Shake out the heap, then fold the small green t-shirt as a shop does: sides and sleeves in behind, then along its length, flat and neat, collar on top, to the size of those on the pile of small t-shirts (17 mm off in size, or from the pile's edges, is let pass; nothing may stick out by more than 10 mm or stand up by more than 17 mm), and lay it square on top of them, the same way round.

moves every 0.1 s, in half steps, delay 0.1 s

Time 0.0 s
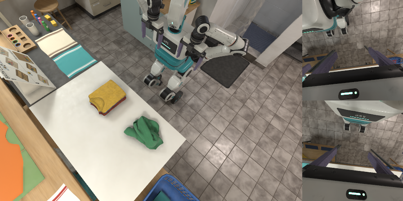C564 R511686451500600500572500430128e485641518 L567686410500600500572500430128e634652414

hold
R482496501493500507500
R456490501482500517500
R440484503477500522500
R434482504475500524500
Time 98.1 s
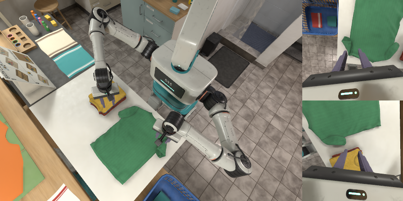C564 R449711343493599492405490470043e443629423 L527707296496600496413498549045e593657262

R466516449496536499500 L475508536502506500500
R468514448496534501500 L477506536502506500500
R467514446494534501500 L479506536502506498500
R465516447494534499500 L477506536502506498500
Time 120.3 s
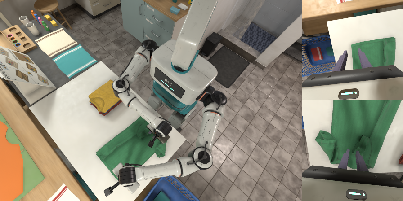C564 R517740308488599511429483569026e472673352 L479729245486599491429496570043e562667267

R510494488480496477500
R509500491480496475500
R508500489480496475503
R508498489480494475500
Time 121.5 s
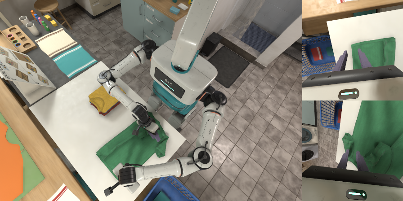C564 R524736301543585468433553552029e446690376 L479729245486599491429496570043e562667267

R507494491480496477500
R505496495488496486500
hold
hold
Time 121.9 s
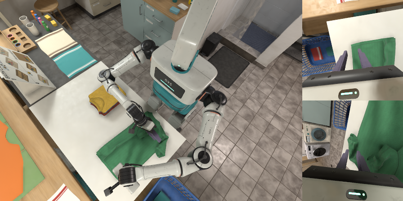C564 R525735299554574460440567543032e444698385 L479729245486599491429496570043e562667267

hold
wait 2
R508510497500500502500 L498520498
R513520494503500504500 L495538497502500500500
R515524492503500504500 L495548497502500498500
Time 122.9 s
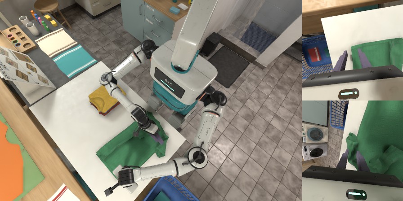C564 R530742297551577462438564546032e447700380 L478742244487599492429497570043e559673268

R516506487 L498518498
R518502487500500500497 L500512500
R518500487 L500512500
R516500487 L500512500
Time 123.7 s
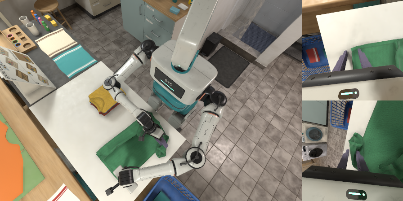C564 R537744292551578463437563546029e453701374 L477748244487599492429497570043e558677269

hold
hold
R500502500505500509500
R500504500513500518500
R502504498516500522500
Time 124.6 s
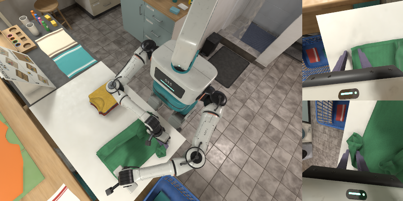C564 R537745292534591475427542554029e460692363 L477748244487599492429497570043e558677269

R498502500503500506491 L497500505500500500486
R496502503 L493500507
R498500502500500500493 L493500505500500500493
R498502502 L495500505
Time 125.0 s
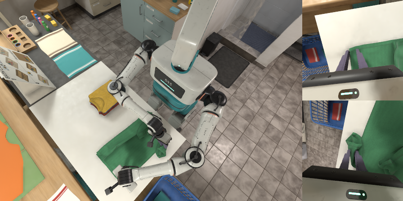C564 R537745292530593478425537555013e463689360 L476748245488599493429496570022e558677269

R496502503500500500497 L495502505500500500490
L495502505500500500490
R498502502500500498497 L495500505500500500496
R498502502 L495500505
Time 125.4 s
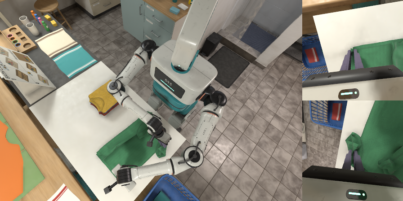C564 R536745293530593478425537555004e462689360 L475748246488599493429496570006e556677270

R496502501500500500495 L495502505500500500495
L495502505
R498502500 L497502505
R498500502
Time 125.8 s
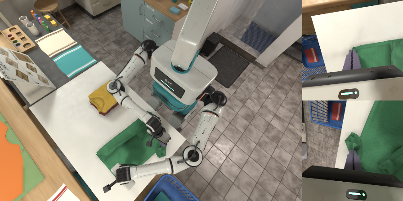C564 R536746293530593478425538555003e462690361 L474748247488599493429496570003e555677270

hold
R500500500
hold
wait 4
R500484502 L498496500498500500500
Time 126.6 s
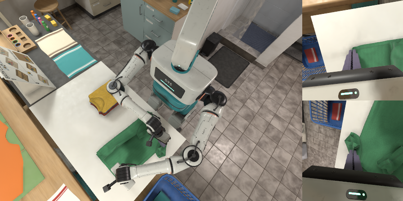C564 R535746293530593478425538555003e461690361 L474748247488599493429496570003e555677270

R501470504 L498490500496500499500
R499464504 L498488500
R499464504 L496488503496500499500
R497464507502504502500 L496488503496498499500
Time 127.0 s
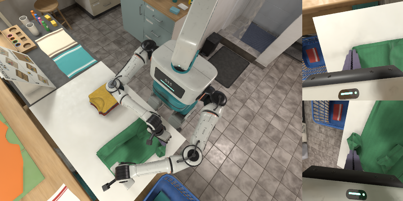C564 R535739294530593477425538555003e461687361 L474747247488599491429498570003e555676270

R497464509503508504500 L495486505494498499500
R495464509503508504500 L495486505494500499500
R494464511503510504500 L493486507494500499500
R489462518502514502500 L489484510492498499500
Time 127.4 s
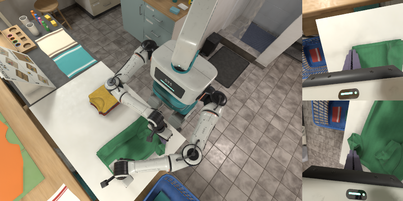C564 R534731296527594477428535559003e460682360 L473744248489598486428502570003e554674271

R481462523502516500500 L488482512490498498500
R475462524500518500500 L486482512487498496500
R476464526500518500500 L486484512487498496500
R474474528502518500500 L484488515490498498500
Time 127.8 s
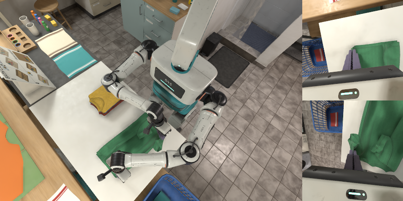C564 R530723301523594474436535568003e457677363 L470740251491597478427509568003e551671273

R470484529502520500500 L482492517490496498500
R468488531500520500500 L481492519490496498500
R466492532500520500500 L479492520488498498500
R467504534500520500500 L479498520488498498500
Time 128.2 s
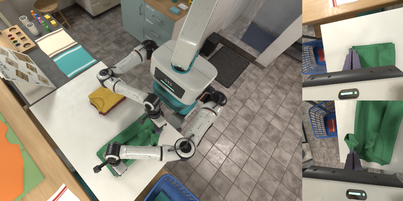C564 R523719308520594471447535577003e451675368 L466738255494595470426516565003e546670277

R465516536498522498500 L479506520488496498500
R463524536498524498500 L480508517488496498500
R465526534498522498500 L481508519488498498500
R468532531496520499500 L482510517488496498500
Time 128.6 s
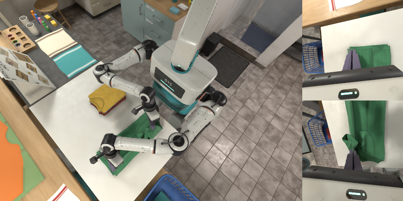C564 R516723315515593466461537584003e444677376 L461739259496592461425523562003e539670282

R470540529495520497500 L482514517488496498500
R470546527495522497500 L484516515488498498500
R471546525494520499500e480526544 L486516514488496498500
R479542520494516499500e485520537 L487512510490496498500
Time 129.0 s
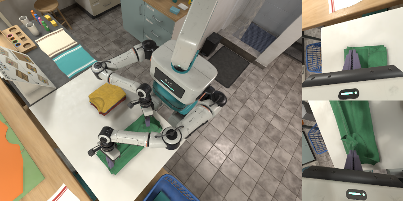C564 R509732322511591460476542588003e439683386 L458742262499588452424530557003e533672289

R484538517496512501500 L491510507491498497500
R486538514496512501500 L493512505494498499500
R488536512496512499500 L495512505494498499500
R493522507 L497506505
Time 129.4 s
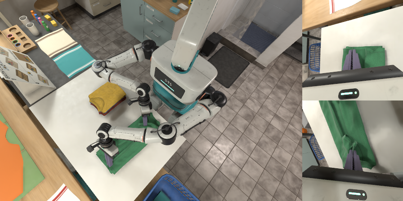C564 R505740325507589455485545588003e436688393 L456744264501585447423535554003e529674294

R496506503 L498502502498500500500
hold
hold
hold
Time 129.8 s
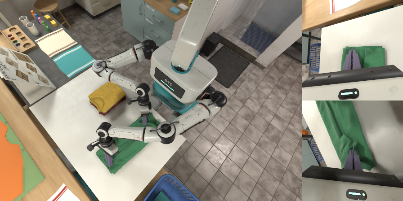C564 R505742326507589455486546588003e436690395 L455745264501584446423535553003e528675296

hold
R499502504500498500500 L498500502
R495502509
R494504513500496500500 L498502502
R496504511500496500500 L498502502
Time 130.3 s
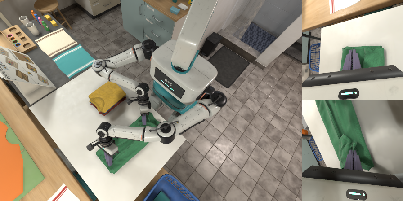C564 R504742327507589455485546588003e436690397 L455745265501584446423535553003e528675296

R496504511500496500500 L498502502
R496502511500496500500 L498502502
hold
L498500500
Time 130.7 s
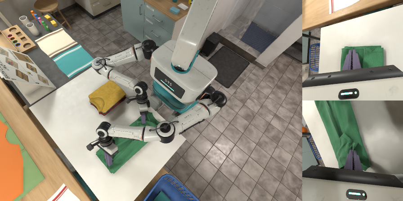C564 R503743329509589455482546587003e434690400 L455745265501584446423535553003e528675297

R500500500
hold
R500500500500500500510 L500500500500500500510
R500500500 L500500500500500500509
hold
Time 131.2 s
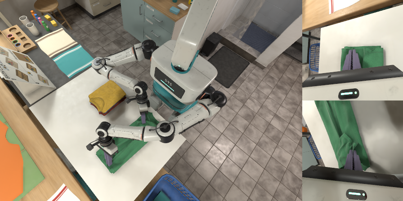C564 R503743329509589455482546587003e434690401 L455745265501584446423535553003e528675297

hold
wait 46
R500500500500500500513 L500500500500500500511
hold
hold
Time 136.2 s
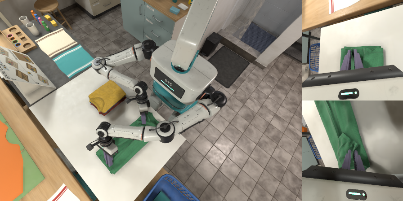C564 R503743329509589455482546587013e434690401 L455745265501584446423535553012e528675297

hold
hold
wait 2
R497494507502498500500 L497494505503502504500
R496486513506494501500 L493484509504504510500
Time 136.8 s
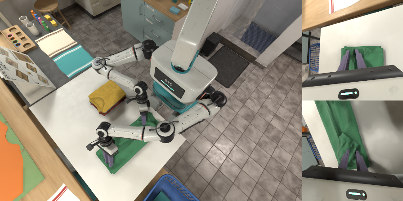C564 R503743329509589455482546587026e434690401 L455745265501584446423535553023e528675297

R495480517509494503500 L491480509504504512500
R495480517509494503500 L491480509506506511500
R495480517506494501500 L490480512506506511500
R495480517506492501503 L492478511506506511503
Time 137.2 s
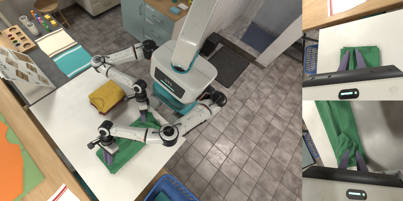C564 R502739333510591460478541589026e433686401 L453742267493586449423528557023e531672292

R487478522505484503500 L522474511513506508500
R476472526503472504505 L558466507521506507506
R472468527501466504500 L578462504525506504500
R472468527501464504503 L582462505527506504503e591472433
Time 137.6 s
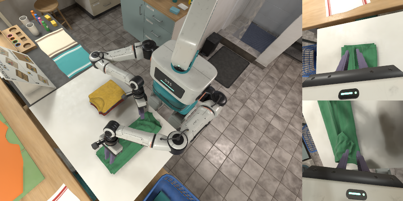C564 R499734338513593465466538586031e431682407 L458735270484589458424516563029e541667281

R470470529501464504500e494474554 L580462506527508502500
R470470529501464504500 L582460505527508502503
R470468527501464504500 L582460507529506502500
R470470529501464504505 L582460507527506502504
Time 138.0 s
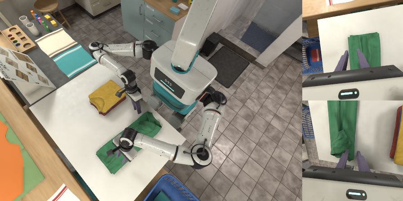C564 R492727344519593469442536573034e429677420 L475727271479595476427501569035e562663268

R468470529501464504500 L582462507527508502500
R470470527501466504500 L578462506527508502500
R480480517500478502500 L553474504518504501500
R493494507500490502500
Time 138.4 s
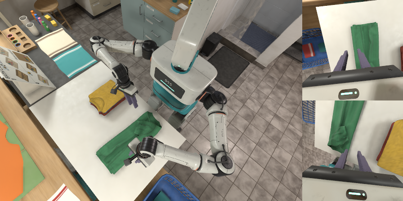C564 R485720350524594474424535555039e430675429 L493718272475597496431485571039e583663262

hold
L500502500
hold
hold
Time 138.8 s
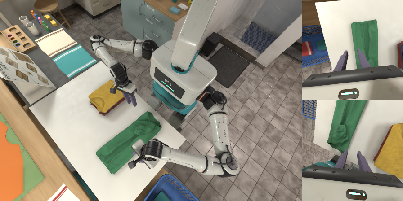C564 R484719351525594476421534551039e430675430 L495717273475597499432483571039e585663261

L519506529505500493490
L538512559508500485480
L543514568507500483500
L541514568507500483481
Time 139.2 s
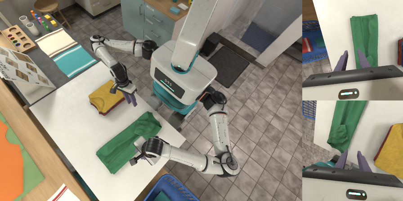C564 R485719351524594476421534552039e430675430 L499718279481598502431485570028e585663261

L543516568507500483500
L543516568507500483491
L543514568507500483500e486494502
L543514570509500482500
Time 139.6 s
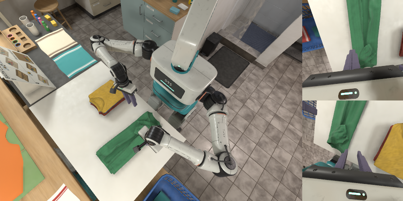C564 R485719351524594476421534552039e430675430 L509721294493600507429490570000e583663261

L546522572509500482500
L548532571509500482500
L548534571510502484500
L546532574508502485500
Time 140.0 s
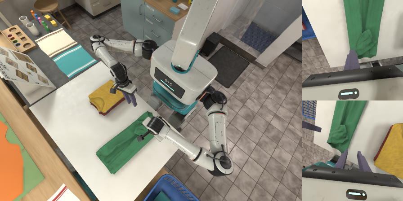C564 R485719351524594476421534552039e430674430 L519726310506599513428495569000e579664262

L546534574508502485500
L545530568508500485500
L529518540506500489500
L508506513
